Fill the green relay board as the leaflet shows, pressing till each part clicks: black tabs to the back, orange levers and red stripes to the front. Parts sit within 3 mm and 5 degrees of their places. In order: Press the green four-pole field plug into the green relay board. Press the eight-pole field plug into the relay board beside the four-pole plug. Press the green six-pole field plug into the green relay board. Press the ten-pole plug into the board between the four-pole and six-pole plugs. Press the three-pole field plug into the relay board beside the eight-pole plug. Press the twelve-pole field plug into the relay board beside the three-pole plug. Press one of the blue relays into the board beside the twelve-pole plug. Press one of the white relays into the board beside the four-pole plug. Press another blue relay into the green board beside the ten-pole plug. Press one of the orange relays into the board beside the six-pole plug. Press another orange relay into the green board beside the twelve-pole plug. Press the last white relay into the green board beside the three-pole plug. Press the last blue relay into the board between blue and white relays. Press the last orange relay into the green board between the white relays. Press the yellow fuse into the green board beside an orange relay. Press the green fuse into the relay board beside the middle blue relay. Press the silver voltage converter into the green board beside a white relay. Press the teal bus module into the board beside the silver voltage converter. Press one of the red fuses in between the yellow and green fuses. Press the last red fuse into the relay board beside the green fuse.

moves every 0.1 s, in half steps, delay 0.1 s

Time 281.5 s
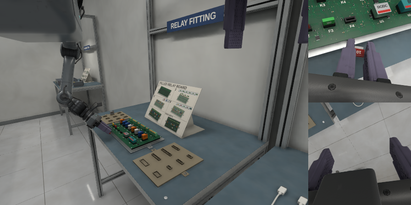C516 R537499306500600500534500406094e496393254 L435601460569572501515487402018e383488490

L524486509472492559500
L522490510475490556500
L521494513479490554500
L519496515481490554500
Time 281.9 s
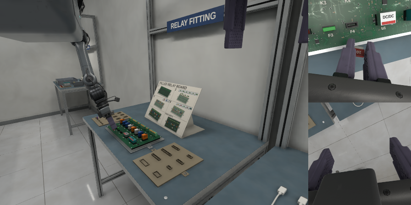C516 R537499306500600500534500406094e496393254 L441598462534593487530477408018e391469502

L521498514483488555500e548526506
L522502516488488558500
L524504518490488562500
L524512516490486564500
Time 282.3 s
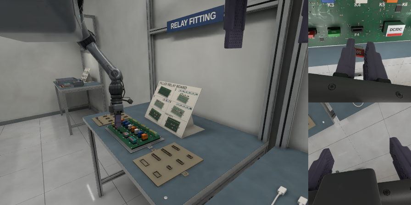C516 R537499306500600500534500406094e496393254 L445598466495597478546483413018e400473503

L525518513493486561500
L521518508497490545500
L511514503497494526500
L502510501500498513500
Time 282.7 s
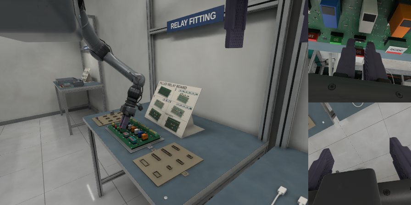C516 R538499306500600500534500406094e496393254 L450601468462588471557498418018e421490497

hold
hold
hold
L500504500
L499510498
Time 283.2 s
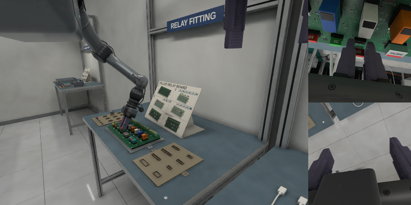C516 R537499306500600500534500406094e496393254 L450602468459587471558500418018e425493496

L499516498498500501500
L500520500
L500518500
L500518500
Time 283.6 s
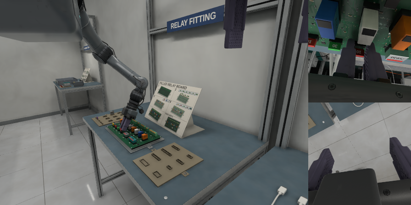C516 R537499306500600500534500406094e496393254 L450604468458586470558499418018e427495494

hold
hold
L500504500
L500500500
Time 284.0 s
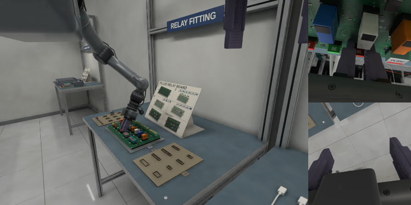C516 R537499306500600500534500406094e496393254 L450605468458585470558499418018e428495494

L500498500
hold
hold
L500498500500500500510
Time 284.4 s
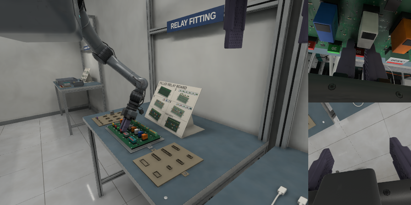C516 R537499306500600500534500406094e496393254 L450605468459586471558500418018e427495494

hold
hold
hold
L502496501
L505488503
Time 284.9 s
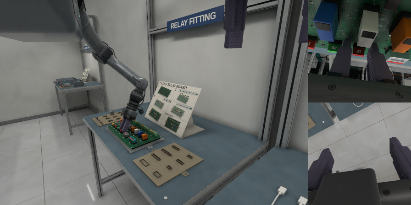C516 R537499306500600500534500406094e496393254 L450605468459586471558500418028e426495494

L511472503500500500503e504480513
L517454501e509464522
L523436493500500500530e512452526
L527418477e516446526
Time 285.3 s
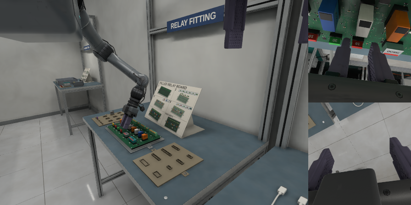C516 R537499306500600500534500406094e496393254 L452599469459587471558500418031e427490497

L532408461498500501540e524442524
L535406450498500501532e533440519
L538408447501500502520e540444513
L538414445e548444508
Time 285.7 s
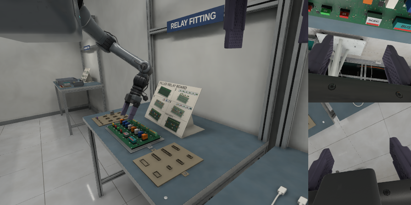C516 R537499306500600500534500406094e496393254 L459579461460587471558499418088e432477503

L534432452e545454503
L525454465498500501500e534466500
L513476479e520482498
L506490492e508492500
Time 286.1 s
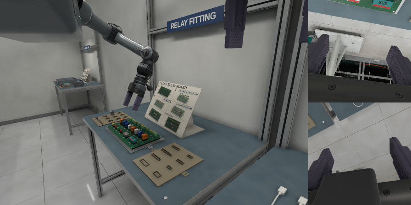C516 R538499306500600500534500406094e496393254 L466564451459587471558500418094e441467504

hold
hold
hold
hold
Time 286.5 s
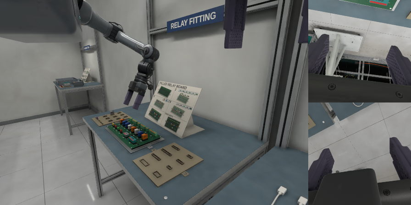C516 R537499306500600500534500406094e496393254 L467563450459586471558500418094e442466504

hold
hold
hold
hold
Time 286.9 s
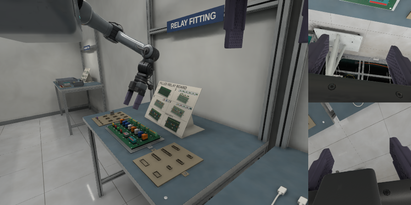C516 R537499306500600500534500406094e496393254 L467563450459586471558499418094e442466504

hold
hold
hold
hold
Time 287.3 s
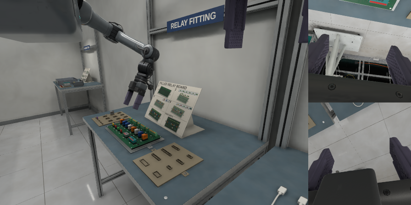C516 R537499306500600500534500406094e496393254 L467563450459586471558499418094e442466504

done
